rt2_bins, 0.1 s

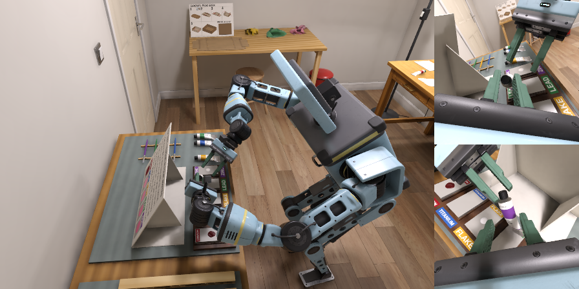R 607 -19 142, 71 38 -59, 65 -67 36, 46. L 650 30 152, -13 -97 -20, -83 22 -51, 22. Base. Camera 736 840 972, -15 -77 -63, -98 20 -1

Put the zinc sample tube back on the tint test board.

0 127 132 126 123 118 108 148 128 128 128 128 128 128 203 128 128 128
